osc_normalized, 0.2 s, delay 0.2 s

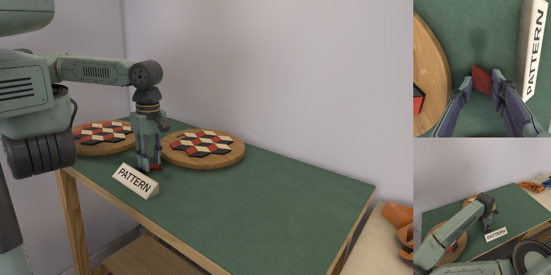R 510 12 886, 0 0 -100, -99 13 0, 33. Base. Camera 21 -563 1270, 73 56 -38, 62 -79 3

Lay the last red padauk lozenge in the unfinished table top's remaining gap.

[0.035, 0.012, 0.117, 0.000, -0.001, -0.137, 0.58, 0.000, 0.000, 0.000]
